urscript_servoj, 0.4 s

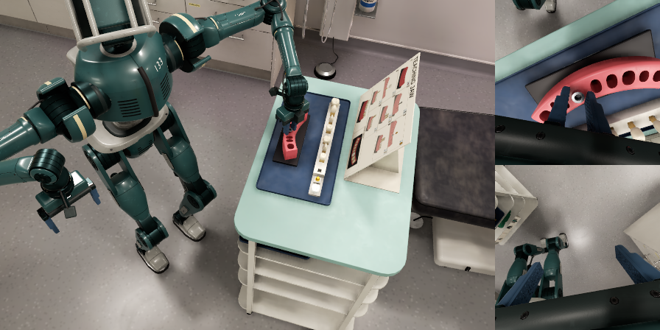R joints 158 86 -132 127 -70 108 -137, 297 -358 1113, 0 0 -100, 0 -100 0, 110. L joints 105 80 -122 113 -94 73 26, 371 390 902, -1 0 -100, 12 99 0, 25. Torso joints 416. Base. Camera 1002 -447 2122, -41 41 -81, 69 72 1
servoj([2.7633, 1.4954, -2.3033, 2.2189, -1.2251, 1.8866, -2.3940]) # right
rq_move(0) # right
servoj([1.8307, 1.3954, -2.1279, 1.9763, -1.6434, 1.2802, 0.4570]) # left
rq_move(198) # left
set_torso([0.416])
set_base([0.000, 0.000, 0.0000])

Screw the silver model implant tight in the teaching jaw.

servoj([2.7605, 1.4989, -2.3057, 2.2219, -1.2300, 1.8839, -2.3943]) # right
servoj([1.7909, 1.3995, -2.0924, 1.9727, -1.6450, 1.2790, 1.3412]) # left
set_torso([0.418])
set_base([0.000, 0.000, 0.0002])
